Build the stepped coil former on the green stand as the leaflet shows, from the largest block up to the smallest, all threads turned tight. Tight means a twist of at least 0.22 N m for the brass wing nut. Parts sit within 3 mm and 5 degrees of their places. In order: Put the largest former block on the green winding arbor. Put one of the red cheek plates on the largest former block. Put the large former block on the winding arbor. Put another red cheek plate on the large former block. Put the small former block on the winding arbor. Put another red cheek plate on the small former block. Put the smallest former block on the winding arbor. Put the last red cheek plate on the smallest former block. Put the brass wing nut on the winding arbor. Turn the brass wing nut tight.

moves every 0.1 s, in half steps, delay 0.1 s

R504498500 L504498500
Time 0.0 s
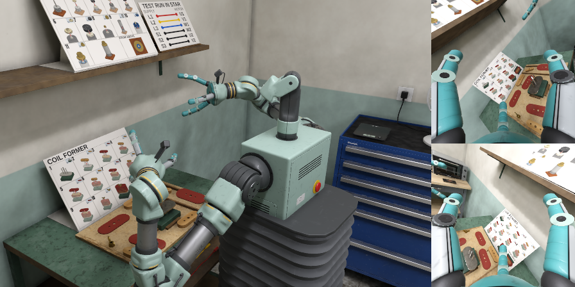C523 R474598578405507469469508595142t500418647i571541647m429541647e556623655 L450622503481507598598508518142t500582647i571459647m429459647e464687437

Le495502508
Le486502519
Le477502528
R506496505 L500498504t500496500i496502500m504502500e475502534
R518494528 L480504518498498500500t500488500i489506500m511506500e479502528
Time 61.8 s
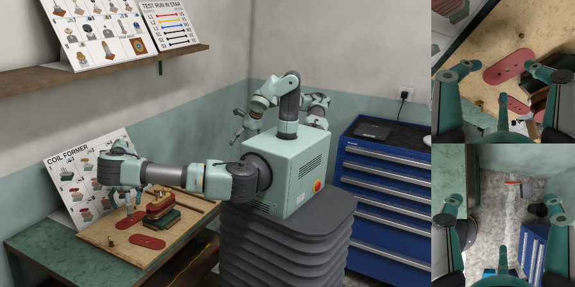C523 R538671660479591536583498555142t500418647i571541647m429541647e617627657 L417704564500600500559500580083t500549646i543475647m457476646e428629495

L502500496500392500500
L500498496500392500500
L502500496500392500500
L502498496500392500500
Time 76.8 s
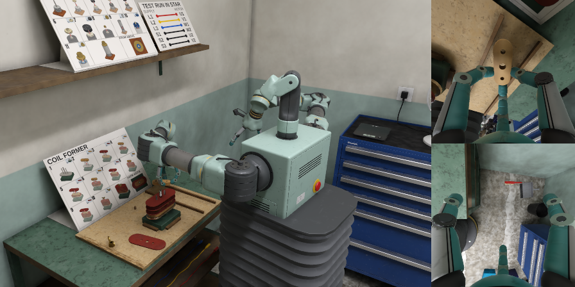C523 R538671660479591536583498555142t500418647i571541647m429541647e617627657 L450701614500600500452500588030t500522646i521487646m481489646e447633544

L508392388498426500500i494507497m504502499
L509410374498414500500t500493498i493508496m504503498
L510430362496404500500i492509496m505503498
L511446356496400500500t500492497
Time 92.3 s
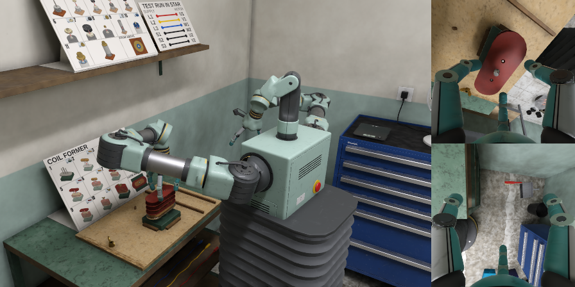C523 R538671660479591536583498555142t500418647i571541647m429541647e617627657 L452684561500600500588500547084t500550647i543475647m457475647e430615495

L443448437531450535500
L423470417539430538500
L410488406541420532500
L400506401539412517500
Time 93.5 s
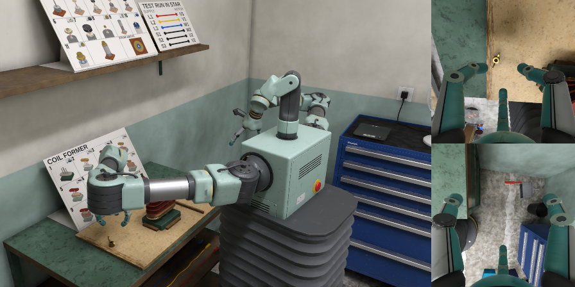C523 R537671659479591536583497555142t500418647i571541647m429541647e617627657 L414695526494600504491496599056t500535647i532481647m469482647e434626455

L487576485t500494498i492505498m508505498
L497546492t500499500i498501500m501501500
Lt500496499i496502499m504503499
Lt500499501i499500501m501500501
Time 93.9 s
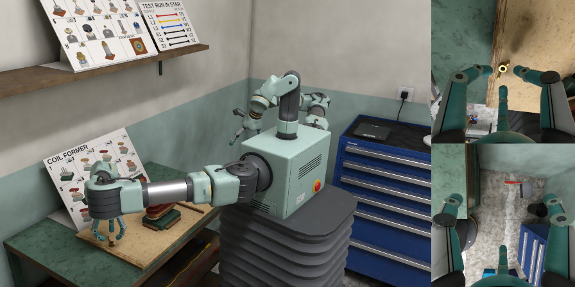C523 R537671659479591536583497555142t500418647i571541647m429541647e617627657 L411707523500600500484500599043t500529646i525485646m475486646e433632457

Lt500499500i498501500m502501500
Lt500496499i494504498m506503498
Lt500499500i499501500m501501500
Lt500497499i496503499m504503499
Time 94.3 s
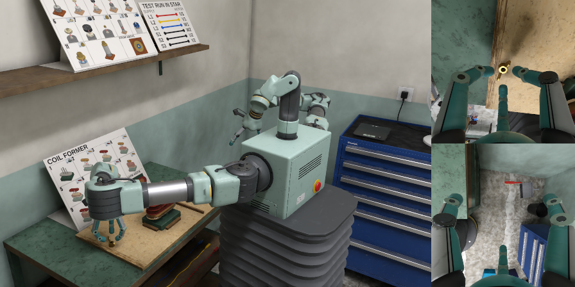C523 R537671659479591536583498555142t500418647i571541647m429541647e617627657 L411708523500600500484500599035t500526646i522488645m479488645e433632457

Lt500502501i503498501m497498501
Li503498501m497498501
hold
L502498500
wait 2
L502508502500502500500
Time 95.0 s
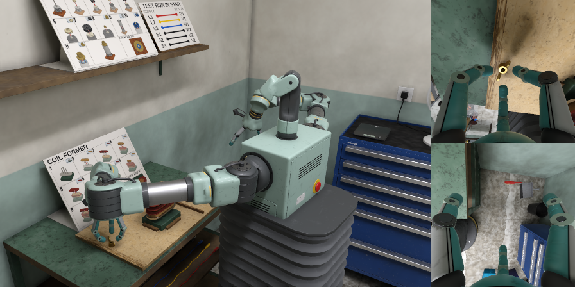C523 R537671659479591536583498555142t500418647i571541647m429541647e617627657 L411708523500600500484500599040t500528646i524486646m476486646e433632457

L502518502500504498500
L502528502
L500532500500504500500
L502528498
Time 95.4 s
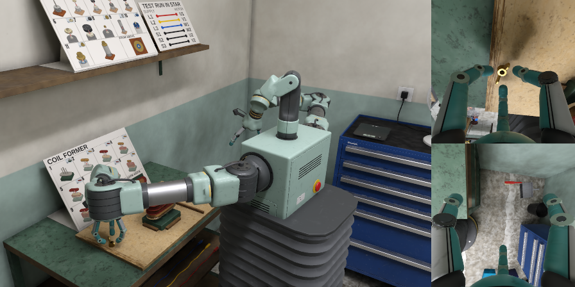C523 R537671659479591536583498555142t500418647i571541647m429541647e617627657 L411711523501600500486500599040t500528646i524486646m476486646e432633458

L502520498
L502512498500500500500
hold
hold
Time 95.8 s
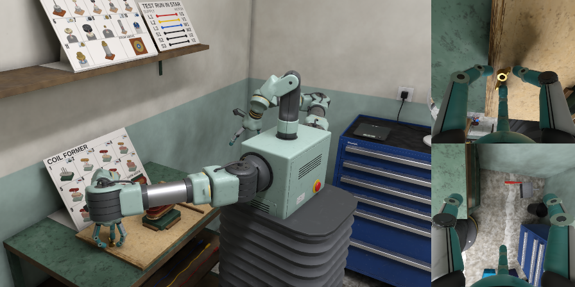C523 R537671659479591536583497555142t500418647i571541647m429541647e617627657 L411714523500600500486500599040t500528646i524486646m476486646e432635459

Lt500496500i497502500m503502500
Lt500489500i491506500m510506500
Lt500489500i490506500
hold
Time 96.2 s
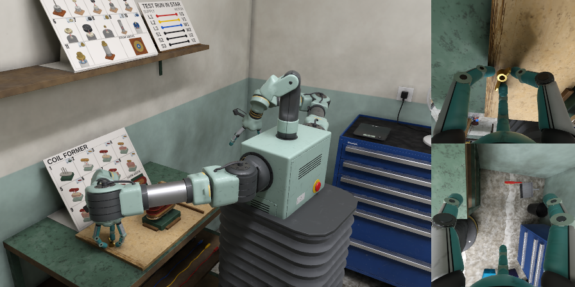C523 R537671659479591536583498555142t500418647i571541647m429541647e617627657 L411714523501600500486500599023t500519646i518490647m483490647e432635459

Lt500497499i495502498m505503498
Lt500493497i492504496m509505496
Lt500494497m507504496
hold
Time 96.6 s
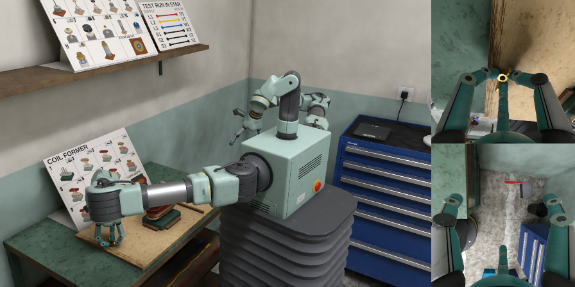C523 R537671659479591536583497555142t500418647i571541647m429541647e617627657 L411715523501600500486500599015t500514645i514492646m487493645e432635459

Lt500496499i493504497
hold
Lm507503497
Lt500496498
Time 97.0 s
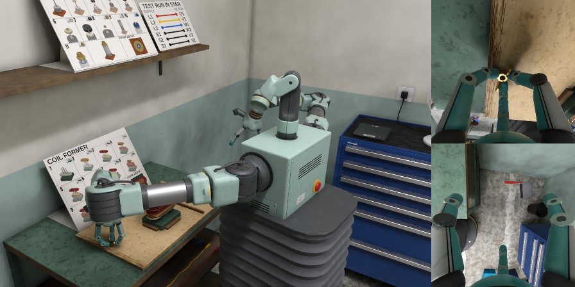C523 R537671659479591536583498555142t500418647i571541647m429541647e617627657 L411715523501600500486500599015t500514646i514492646m487493645e432635459

Li492504496
L502492500t500495498
L504470502500498500500
L508440505500494500500m508503497
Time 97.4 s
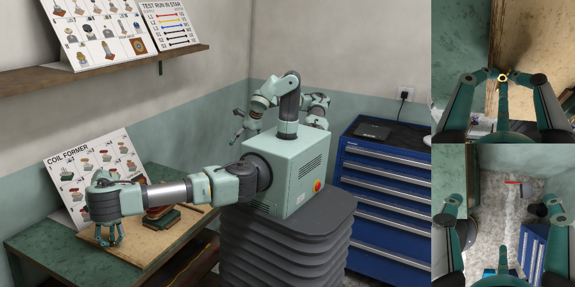C523 R537671659479591536583497555142t500418647i571541647m429541647e617627657 L411714523501600500486500599014t500514646i514492646m487493645e432635459

L519406516500474500500t500495497m508503496
L530384527500452500500i491505495
L541384540500426500500m509504496
L548398546498410500500i490505495e493458532
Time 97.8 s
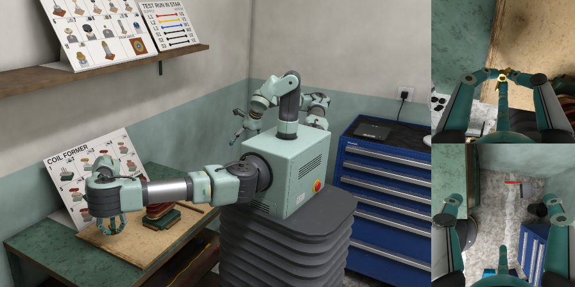C523 R537671659479591536583497555142t500418647i571541647m429541647e617627657 L414699527500600500467500594014t500514645i514492645m487493645e432629459

L550418549498400500500t500494497
L552434549498396500500
L552446549498394500500
L550454549500392500500
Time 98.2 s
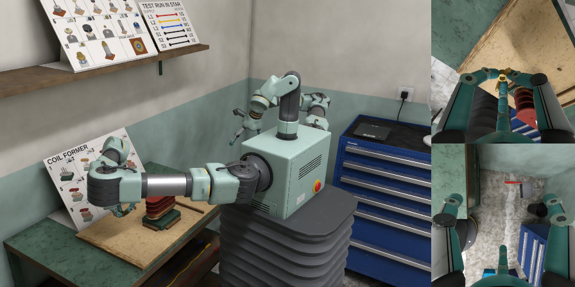C523 R537671660479591536583498555142t500418647i571541647m429541647e617627657 L421688534500600500427500569014t500514645i514492645m487493646e431625463

L550462547500392500500
L550468547500392500500
L550474547500392500500
L550476549500392500500
